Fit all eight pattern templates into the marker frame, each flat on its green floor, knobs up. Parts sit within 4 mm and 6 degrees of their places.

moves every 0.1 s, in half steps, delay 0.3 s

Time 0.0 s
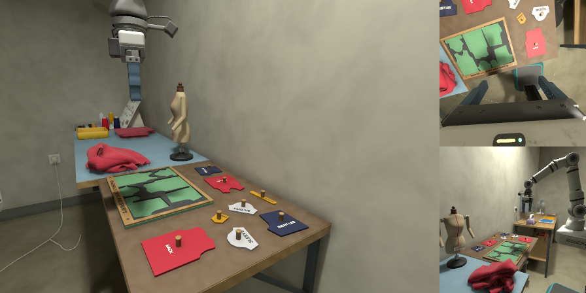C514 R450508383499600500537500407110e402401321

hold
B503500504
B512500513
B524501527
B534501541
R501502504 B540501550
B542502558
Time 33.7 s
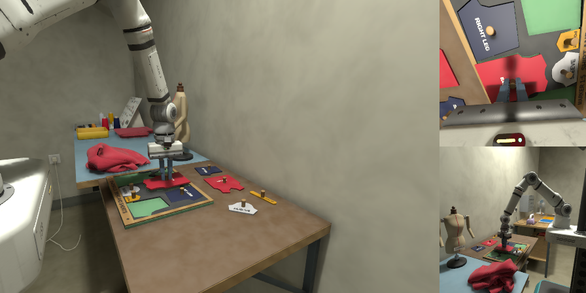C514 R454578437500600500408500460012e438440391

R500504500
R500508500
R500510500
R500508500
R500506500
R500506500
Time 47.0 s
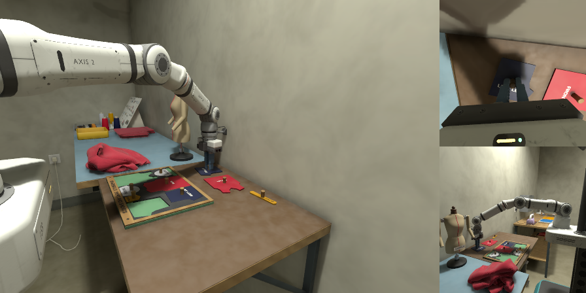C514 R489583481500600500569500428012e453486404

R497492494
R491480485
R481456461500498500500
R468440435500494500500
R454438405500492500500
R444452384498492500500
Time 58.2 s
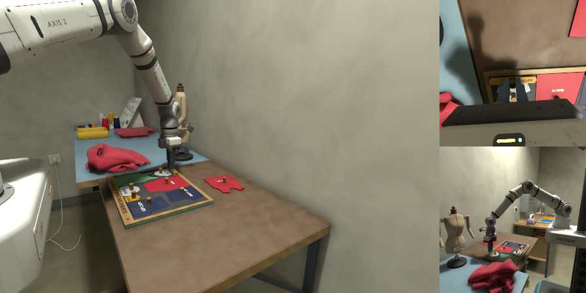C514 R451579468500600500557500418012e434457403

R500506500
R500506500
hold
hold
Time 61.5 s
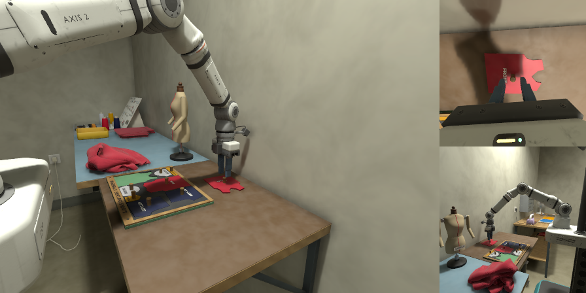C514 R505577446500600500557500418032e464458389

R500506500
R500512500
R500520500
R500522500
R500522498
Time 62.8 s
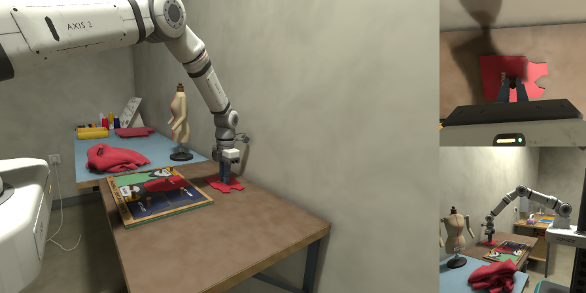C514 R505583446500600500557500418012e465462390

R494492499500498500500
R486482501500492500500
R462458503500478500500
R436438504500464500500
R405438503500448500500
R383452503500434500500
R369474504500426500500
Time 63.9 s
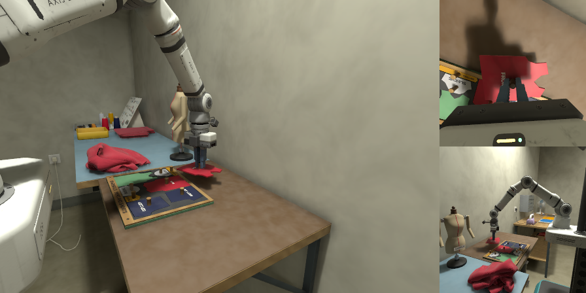C514 R475570447500600501593500463012e445442390

R364498503500424502500
R371498506500426502500
R383502503498432500500
R407510503500448500500
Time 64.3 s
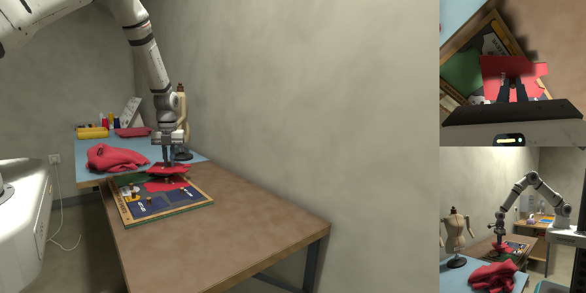C514 R447569448501600500598499518012e430438392

R435518502500464500500
R465532500500480502500
R484538501
R496532501500498500500
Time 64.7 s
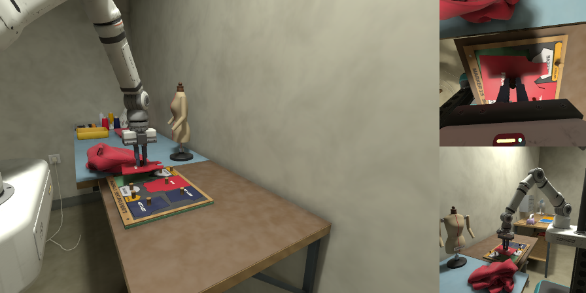C514 R425571449500600500581499558012e418438394

R500518500
hold
hold
hold
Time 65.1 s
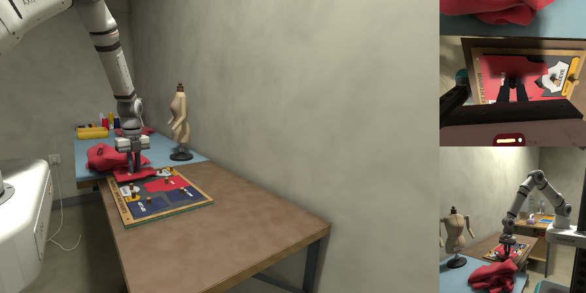C514 R421578449500600500577500563012e417442397

hold
R500504502
R500508502
R500510500
R500508498
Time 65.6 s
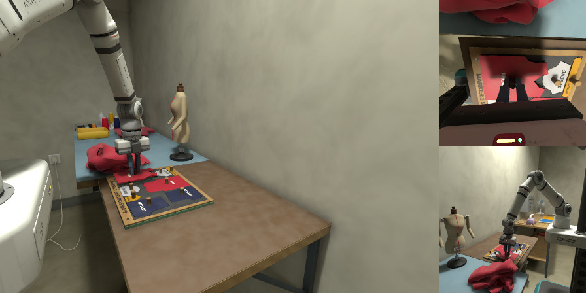C514 R421578449500600500577500563012e417442397

R500506498
R500506500
R500506500
R500506500
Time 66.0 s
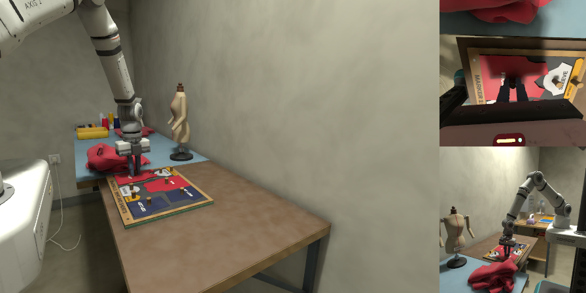C514 R421580449500600500577500563012e417443398

hold
hold
hold
R500500500500500500512
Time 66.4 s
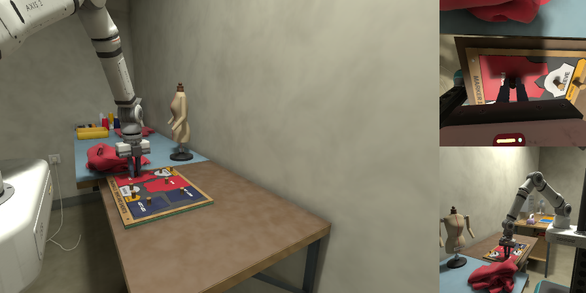C514 R421581449500600500577500563012e417444399

hold
hold
hold
hold
hold
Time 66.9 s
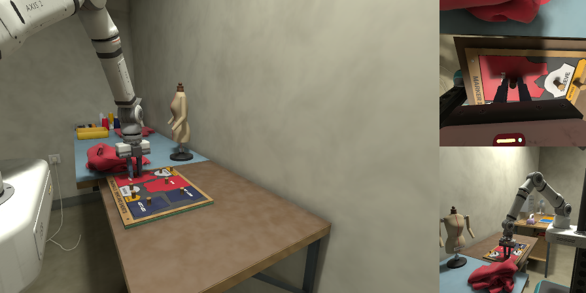C514 R421581449500600500577500563024e418444399

R500494498
R500486498
R500464500
R500442500500500500540
R500418500500500500540
R500406500500500500540
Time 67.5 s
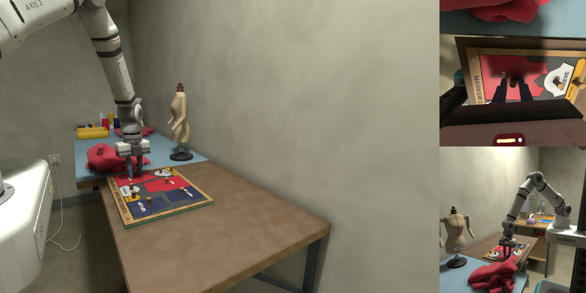C514 R421579449500600500577500563024e417442397

R500412500500500500540
R500428498500500500540
R500454500498500500540
R500476500498500500540
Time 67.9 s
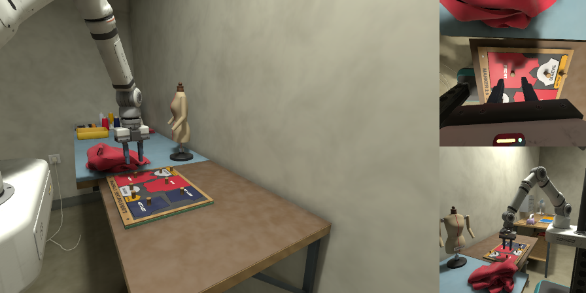C514 R421562449500600501577500563046e417431388

R500492500500500500540
R500498500500500500533
hold
hold
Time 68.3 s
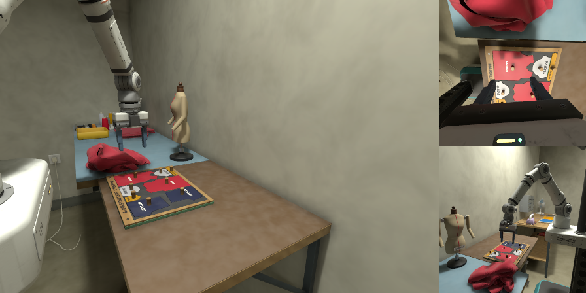C514 R421554449500600500577500563082e416427385

hold
hold
hold
hold
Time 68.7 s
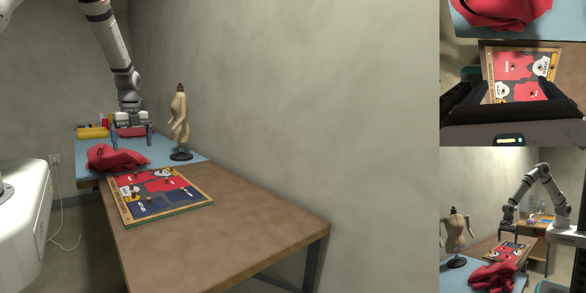C514 R421554449500600500577500563110e416428385

hold
hold
hold
hold
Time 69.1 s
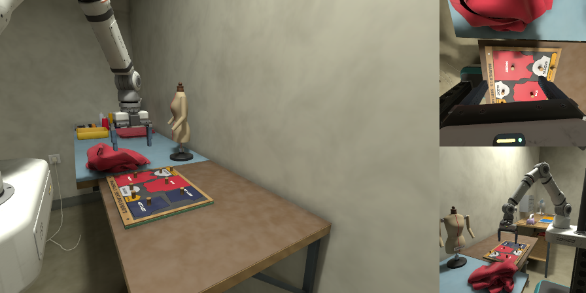C514 R421554449500600500577500563110e416428385

hold
hold
hold
hold
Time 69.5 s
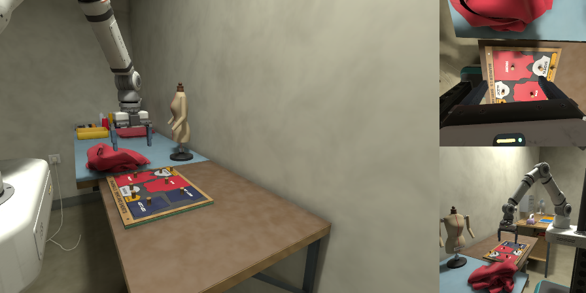C514 R421554449500600500577500563110e416428385

done
